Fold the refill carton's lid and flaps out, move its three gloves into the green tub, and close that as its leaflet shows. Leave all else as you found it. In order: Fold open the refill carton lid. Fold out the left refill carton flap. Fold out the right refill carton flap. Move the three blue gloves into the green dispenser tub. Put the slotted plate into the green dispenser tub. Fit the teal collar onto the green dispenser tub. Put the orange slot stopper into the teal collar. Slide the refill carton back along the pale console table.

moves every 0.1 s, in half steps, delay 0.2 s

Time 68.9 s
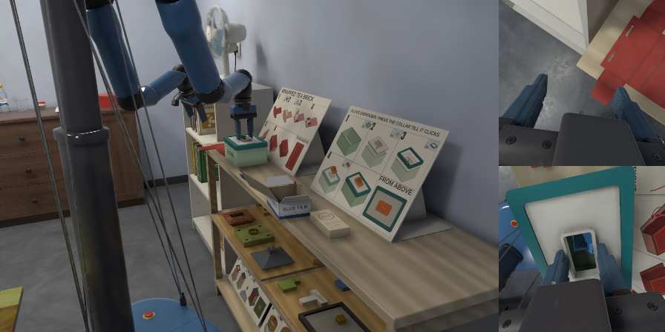C518 R492607674500600500595500533039e467546598 L439598742520591537568514428087e390558650

hold
hold
hold
hold
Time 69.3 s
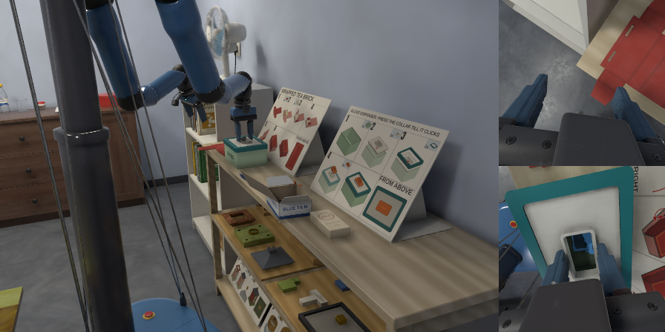C518 R492609674500600500595500533040e467546598 L439598742520591537568514428087e390558650

hold
R500500500500500500534
R500494500
R500488500
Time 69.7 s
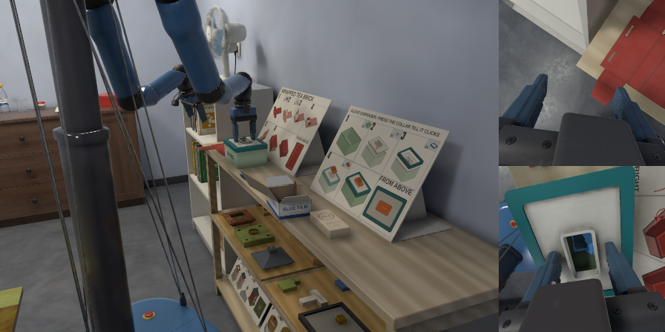C518 R492609674500600500595500533060e467546598 L439598742520591537568514428087e390559650

R499484499
R499488499
R500502500
R500516500
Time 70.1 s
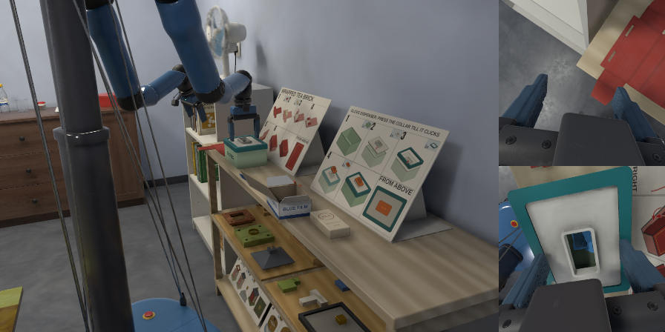C518 R492607674500600500595500533094e467546598 L439598742520591537568514428087e390558650

R500520500
R500518500
R500516500
R501522499
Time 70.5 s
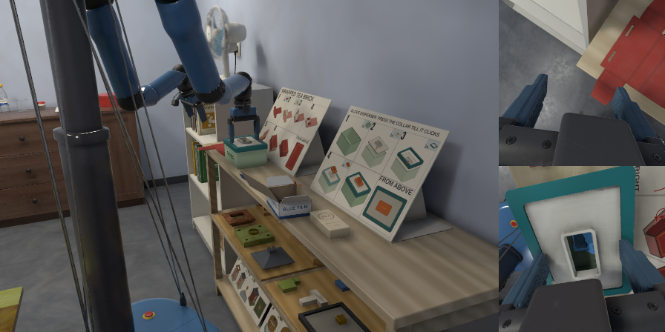C518 R492609674500600500595500533094e467546598 L439598742520591537568514428087e390559650

R501530499
R500536497
R500538497
R500536497
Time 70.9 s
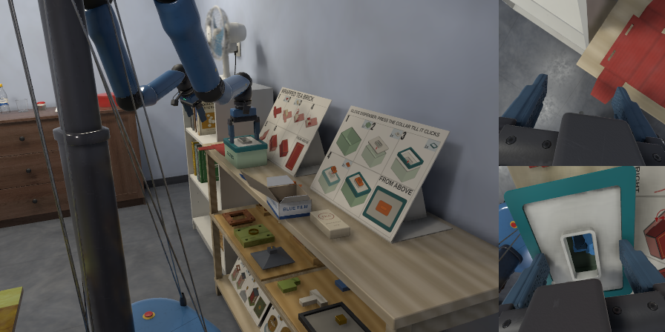C518 R492610674500600501595500533094e467545599 L439597741521590537568514428087e390558650

R500526497
R500514497
R500502497
R500492497500500500460
